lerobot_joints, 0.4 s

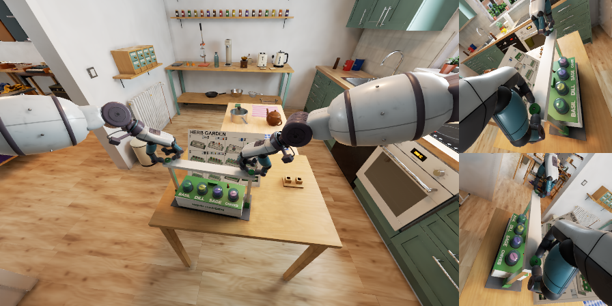R joints 132 39 -131 118 99 -24 -1, 586 -26 255, 0 0 -100, 35 94 0, 8, tips 23 37 132, 27 76 134, 9 54 87. L joints 122 73 -118 109 115 -47 -41, 611 333 255, 0 0 -100, -45 90 0, 16, tips 24 -33 133, 26 -83 135, 9 -55 93. Torso joints 529. Base. Camera 161 10 713, 75 9 -65, 12 -99 0
{"right_j1.pos": 131.6, "right_j2.pos": 38.8, "right_j3.pos": -130.8, "right_j4.pos": 117.5, "right_j5.pos": 99.4, "right_j6.pos": -23.5, "right_j7.pos": -1.0, "right_grip.pos": 6, "right_thumb_x.pos": 22.9, "right_thumb_y.pos": 36.8, "right_thumb_z.pos": 131.9, "right_index_x.pos": 26.7, "right_index_y.pos": 75.6, "right_index_z.pos": 133.8, "right_middle_x.pos": 9.0, "right_middle_y.pos": 54.2, "right_middle_z.pos": 87.4, "left_j1.pos": 122.2, "left_j2.pos": 73.1, "left_j3.pos": -117.7, "left_j4.pos": 108.7, "left_j5.pos": 114.8, "left_j6.pos": -46.6, "left_j7.pos": -41.0, "left_grip.pos": 13, "left_thumb_x.pos": 24.2, "left_thumb_y.pos": -32.7, "left_thumb_z.pos": 133.1, "left_index_x.pos": 25.6, "left_index_y.pos": -83.4, "left_index_z.pos": 135.0, "left_middle_x.pos": 8.7, "left_middle_y.pos": -54.6, "left_middle_z.pos": 93.0, "t1.pos": 528.7, "forward.pos": 0.0, "left.pos": 0.0, "turn_left.pos": 0.0}

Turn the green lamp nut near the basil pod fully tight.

{"right_j1.pos": 129.2, "right_j2.pos": 41.0, "right_j3.pos": -127.2, "right_j4.pos": 122.3, "right_j5.pos": 69.3, "right_j6.pos": -30.5, "right_j7.pos": 39.8, "right_grip.pos": 0, "right_thumb_x.pos": 26.0, "right_thumb_y.pos": 49.3, "right_thumb_z.pos": 127.4, "right_index_x.pos": 28.7, "right_index_y.pos": 63.1, "right_index_z.pos": 128.9, "right_middle_x.pos": 9.0, "right_middle_y.pos": 54.1, "right_middle_z.pos": 80.7, "left_j1.pos": 122.2, "left_j2.pos": 73.1, "left_j3.pos": -117.7, "left_j4.pos": 108.6, "left_j5.pos": 114.8, "left_j6.pos": -46.6, "left_j7.pos": -41.0, "left_grip.pos": 14, "left_thumb_x.pos": 24.3, "left_thumb_y.pos": -32.2, "left_thumb_z.pos": 132.8, "left_index_x.pos": 25.1, "left_index_y.pos": -83.7, "left_index_z.pos": 135.5, "left_middle_x.pos": 8.7, "left_middle_y.pos": -54.7, "left_middle_z.pos": 92.5, "t1.pos": 529.1, "forward.pos": -0.1, "left.pos": 0.0, "turn_left.pos": 0.0}
